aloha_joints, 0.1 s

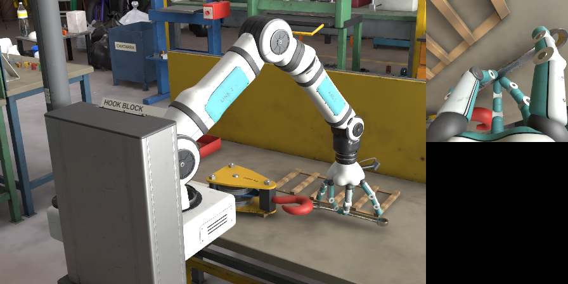R joints 18 47 93 0 40 161, 613 -174 43, 0 0 -100, -100 -2 0, 9, tips 0 -12 145, 92 -30 144, 6 11 146, -7 12 146, -92 -30 144. Torso joints 697. Base. Camera -803 -787 833, 74 57 -35, 59 -80 -4
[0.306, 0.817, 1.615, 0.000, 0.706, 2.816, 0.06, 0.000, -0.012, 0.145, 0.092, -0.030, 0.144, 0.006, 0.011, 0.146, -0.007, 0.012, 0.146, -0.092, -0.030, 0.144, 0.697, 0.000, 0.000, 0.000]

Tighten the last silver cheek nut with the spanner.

[0.304, 0.818, 1.546, 0.000, 0.774, 2.695, 0.00, 0.000, 0.002, 0.137, 0.090, -0.029, 0.145, 0.000, 0.000, 0.138, 0.000, 0.000, 0.138, -0.090, -0.029, 0.145, 0.697, 0.000, 0.000, 0.000]
